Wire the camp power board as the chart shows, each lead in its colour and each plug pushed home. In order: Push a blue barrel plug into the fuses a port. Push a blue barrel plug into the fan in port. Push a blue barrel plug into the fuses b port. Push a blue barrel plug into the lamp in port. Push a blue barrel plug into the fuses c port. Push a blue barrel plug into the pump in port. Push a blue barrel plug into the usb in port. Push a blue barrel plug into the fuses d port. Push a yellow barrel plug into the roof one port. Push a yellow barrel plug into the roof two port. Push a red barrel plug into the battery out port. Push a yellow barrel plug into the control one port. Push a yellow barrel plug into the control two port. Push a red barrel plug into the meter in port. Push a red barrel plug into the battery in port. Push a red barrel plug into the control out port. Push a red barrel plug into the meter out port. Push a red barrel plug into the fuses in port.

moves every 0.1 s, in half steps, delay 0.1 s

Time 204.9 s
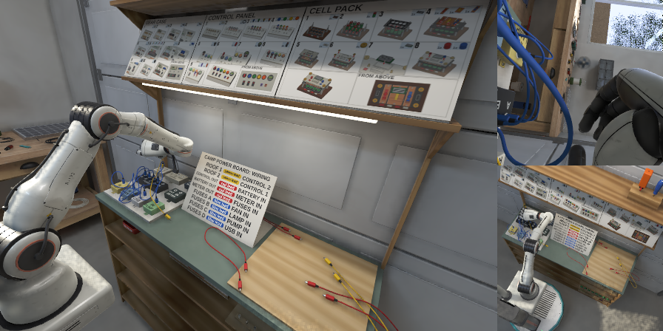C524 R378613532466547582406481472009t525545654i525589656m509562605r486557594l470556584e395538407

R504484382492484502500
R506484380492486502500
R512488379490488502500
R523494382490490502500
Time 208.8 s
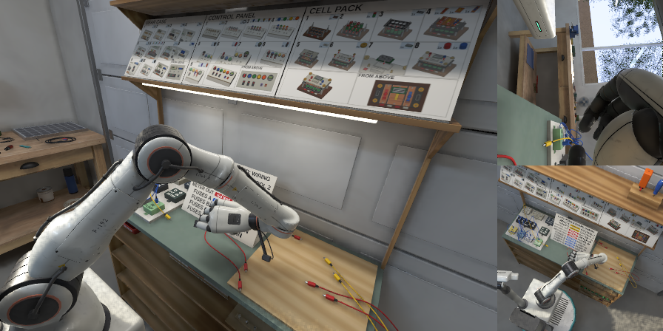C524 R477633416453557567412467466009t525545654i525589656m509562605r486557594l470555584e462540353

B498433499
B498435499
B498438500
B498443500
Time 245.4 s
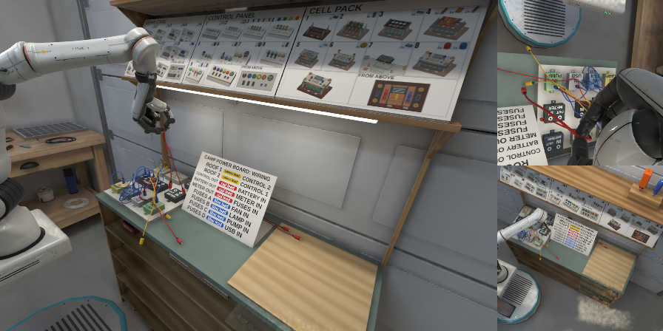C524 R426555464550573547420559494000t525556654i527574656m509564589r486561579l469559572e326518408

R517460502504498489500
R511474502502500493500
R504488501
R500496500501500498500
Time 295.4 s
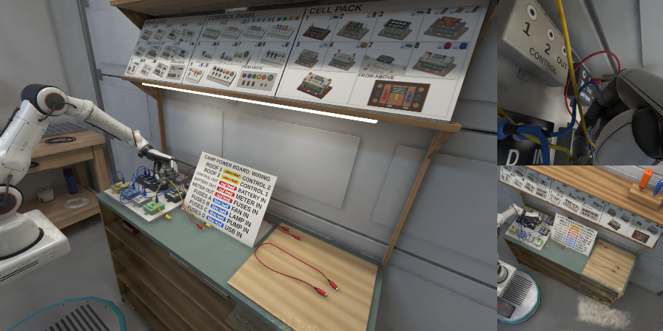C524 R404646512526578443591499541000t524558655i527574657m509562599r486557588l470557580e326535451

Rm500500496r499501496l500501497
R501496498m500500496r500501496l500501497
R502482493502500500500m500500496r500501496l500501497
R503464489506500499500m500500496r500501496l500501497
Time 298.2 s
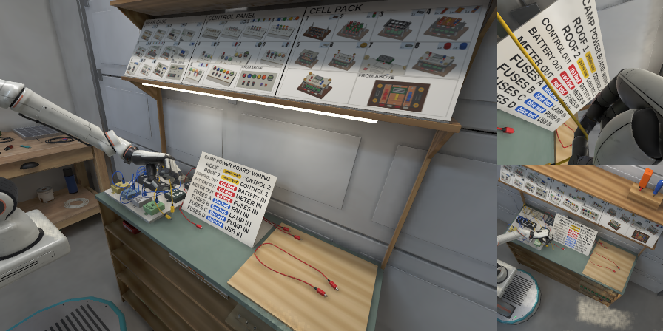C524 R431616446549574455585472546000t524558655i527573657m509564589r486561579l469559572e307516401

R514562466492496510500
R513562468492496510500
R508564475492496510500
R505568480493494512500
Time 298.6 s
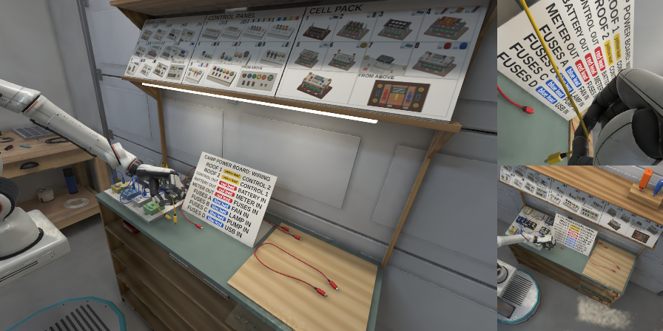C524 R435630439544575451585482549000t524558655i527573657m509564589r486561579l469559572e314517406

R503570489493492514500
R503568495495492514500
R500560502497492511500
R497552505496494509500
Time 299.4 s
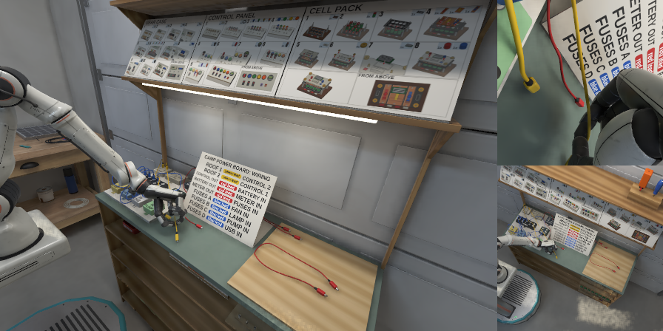C524 R435654438537577447583499556000t524558655i526574657m509564589r486561579l469559572e331521415

hold
hold
hold
Rt502509496i502491495
Rt501503497i501497496m500500503r500499502l501499502
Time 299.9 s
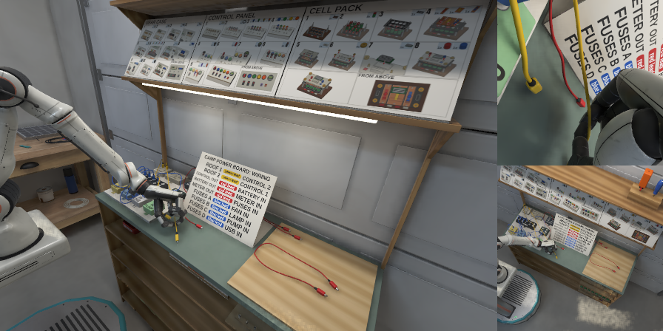C524 R435654438537577447583499556000t524558655i526574657m509564589r486561579l469559572e331521415

Rt500493499i499508499m500498510r500498506l501498505
Rt500487500i498514499m500496511r500497512l501497511
Ri498513501m500499511l501498506
Rm500500507r500499506l500499503
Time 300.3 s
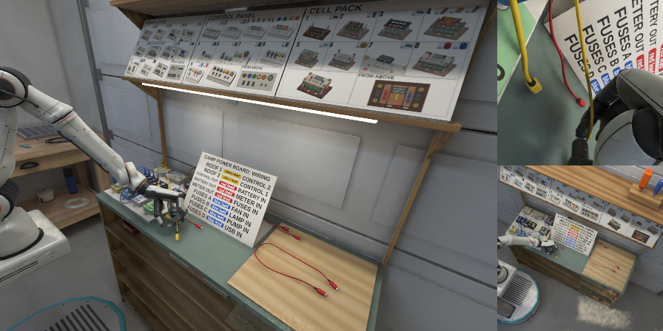C524 R435654438537577447583499556000t524552654i526581656m509561598r486558586l469557578e331521415

Rm500500503r500500503l500500503
Rm500501502l500500503
hold
Rr500500501l501500501
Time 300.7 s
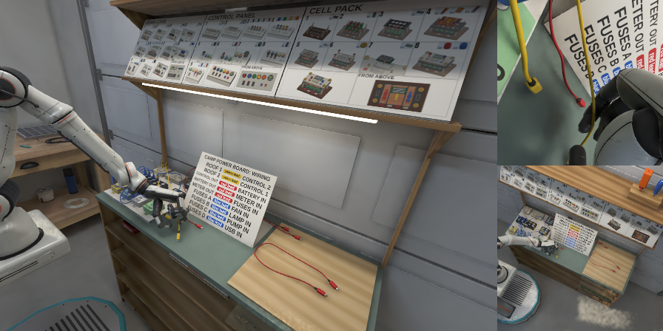C524 R435654438537577447583499556008t524545655i525589657m509561604r486557593l469556583e331521415

hold
hold
hold
R500496498
R500492498502500500500
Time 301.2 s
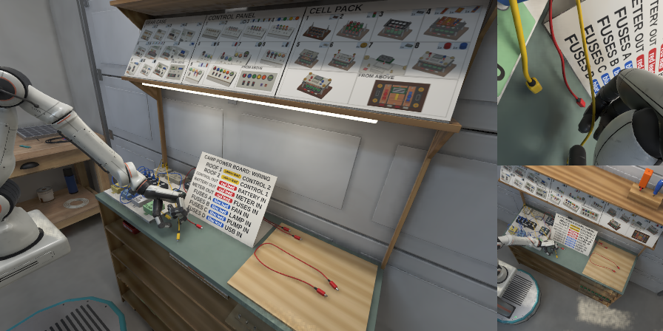C524 R435654438537577447583499556009t524545655i525589657m509562605r486557594l470556584e331521415

R501476496503500497500
R502460489503502495500
R505450480501504498500
R511450470502504501500
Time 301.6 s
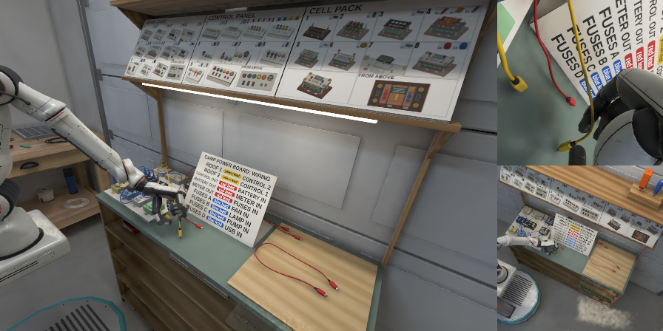C524 R435648436538577449583496555009t524545655i525589657m509562605r486557594l470556584e328520413

R515454468501504504500i500500499
R514460466501506506500
R513468470501504506500
R511476477501502504500
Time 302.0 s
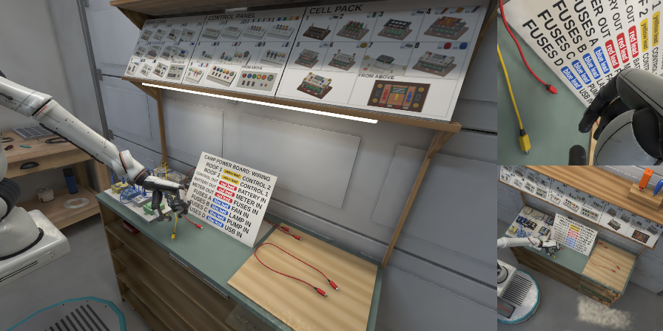C524 R438639429534579449585498553009t524545655i525589656m509562605r486557594l470556584e322518407

R505488486
hold
hold
hold
hold
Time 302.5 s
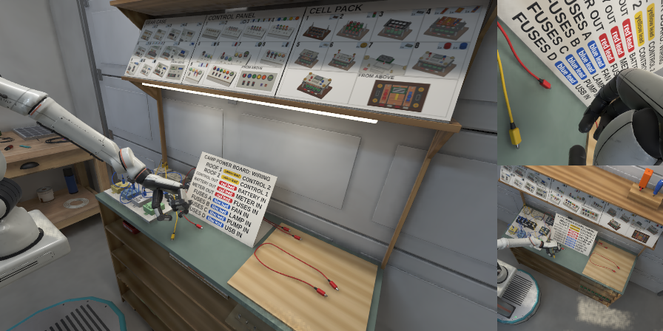C524 R440637427532579449585499552009t524545655i525589656m509562605r486557594l470556584e320517406

hold
hold
R498498500
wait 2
R502498500500502500500t501499500
R514484505501510496500i500501501
R530466511503518489500t500499500
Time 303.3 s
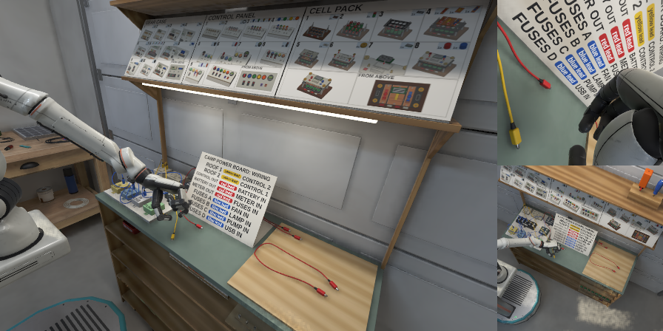C524 R440637427532579448586499552009t524545655i525589656m509562605r486557594l470556584e320517406

R545450518504524485500i500501500
R552446520504530483500
R538468520503532487500
R515500513498532492500
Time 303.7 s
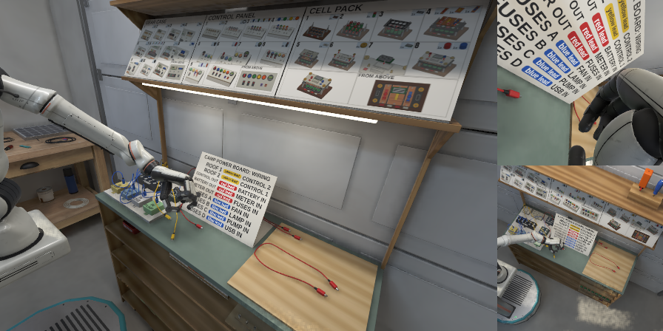C524 R448627430530578446593489535010t524544655i525590657m509562605r486557594l470556584e325519410

R486536503492530500500
R465562498487528505500
R455574492483528508500
R455576492482528509500
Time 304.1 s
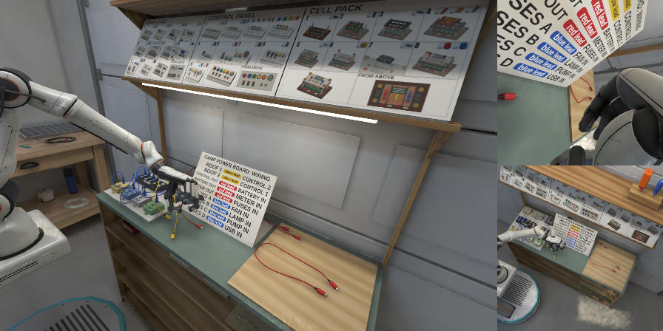C524 R446633431517576437598489513011t524544655i525590656m509562605r486557594l470556584e334523418

R457578494480526509500
R459578493478524510500
R470572495480520509500
R483564496483514508500
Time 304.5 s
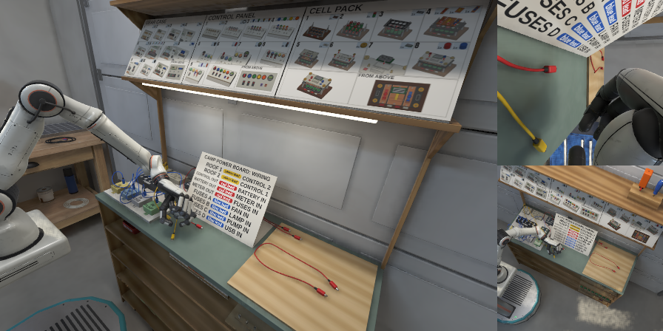C524 R436650429499567425600495494011t524544655i525590656m509562605r486557594l470556584e346532430

R491552498489508507500
R496536499495502505500
R498516499
R500504498
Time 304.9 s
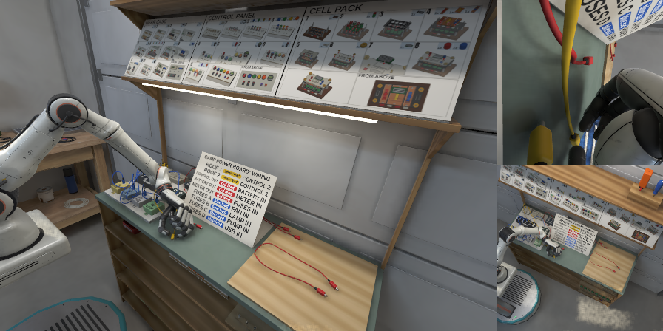C524 R433661429491560420599499488011t524544655i525590656m509562605r486557594l470556584e353541438

hold
Rt501499500
Rt501503500i500497500
Rt501505500i500495500
R498498499
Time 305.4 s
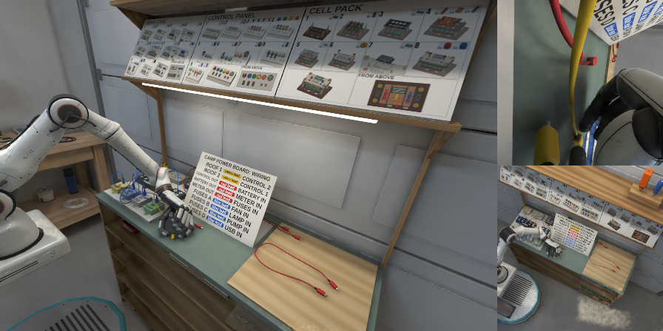C524 R433662429491560421599500488010t523544655i525589656m509562605r486557594l470556584e354541438

Ri501495500
Rt501502500i501495500
R500500498i501495500
Rt500503500i500495500
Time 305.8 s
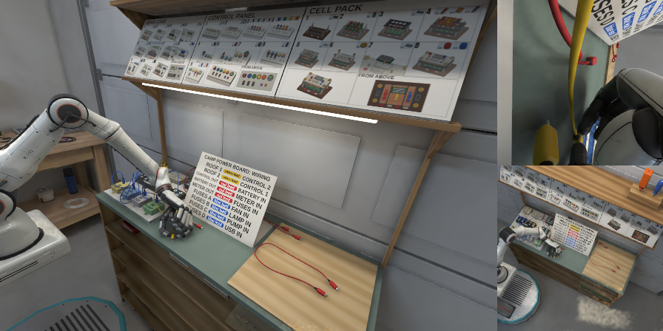C524 R433661429491560421599500488003t524549655i526584657m509562605r486557594l470556584e353541438

Rt500504500i500495500
Rt500501499i500498499
Rt501505497i501494496m500500497r500500497l500500498
Rt501509495i502490494m500499495r500500496l500500496
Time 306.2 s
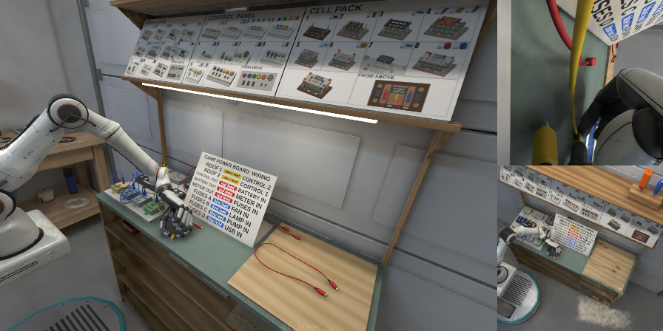C524 R433661429491560421599500488000t524551655i526581657m509562605r486557594l470556584e353541438

Rt501511495i502488494r500500496l501501496
Rt501511496m500500495r500500496l501501496
Ri502488494m500500495r500500496l501501497
Rr500500496l500501497
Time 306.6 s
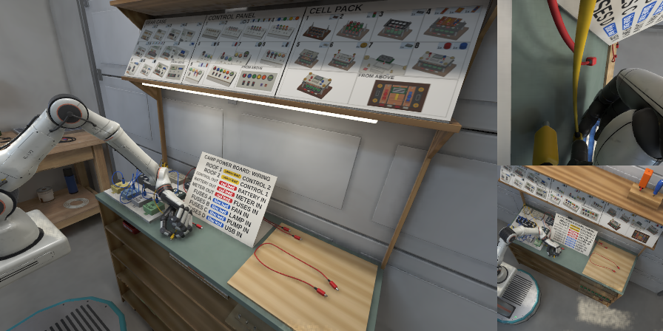C524 R433662429491560421599500488000t524552653i526580656m509562600r486557589l470557580e354541438

Rm500500496r500501496l500501497
Rm500500496r500501496l500501497
hold
Rm500501496r499501496l500501497
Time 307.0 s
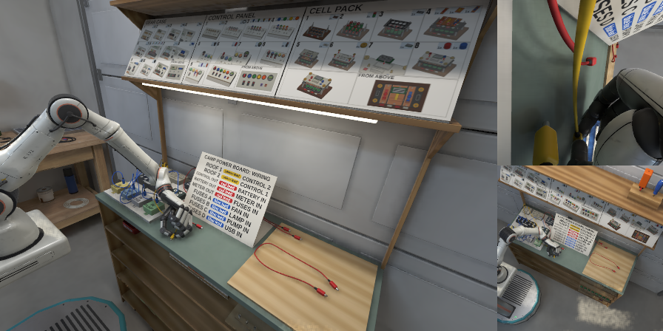C524 R433661429491560421599500488000t524552653i526580657m510562594r486558584l470558576e353541438

R497496497t502512495i503486493
R497476497501500496500i503485492m500502498r499502498l500501498
R497450497504500491500t502514494i503484491m500501499r500502499
R496422499511500485500t501510496i502488493m500501499r500502499
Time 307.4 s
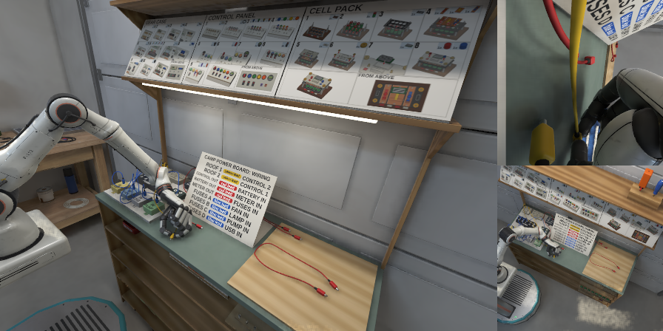C524 R433660429491560421599499488000t525552654i526580657m510563590r486559580l469559573e352539437

R494406501520502481500t500505498i501492496r500502498l500500499
R490404509527500475500
R485410522532498470500t501507497i502491495
R477428549534494471500t501509496i502489494
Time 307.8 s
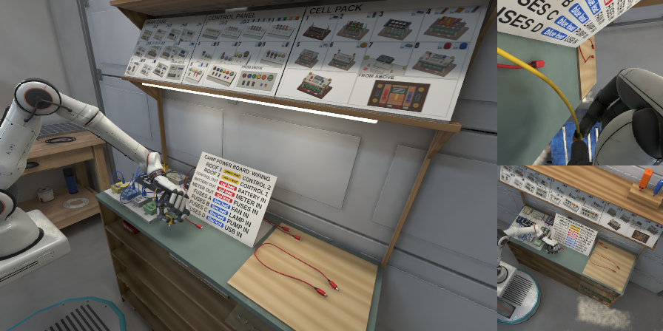C524 R433642430501572430598486487000t524552654i526580657m510564589r486561579l468560572e339527427

R470446573535488475500t501511496i502488493l501500501
R466466589534486479500t502512495i503487492
R465480593535486483500t502514494i503485491
R466486597536484485500
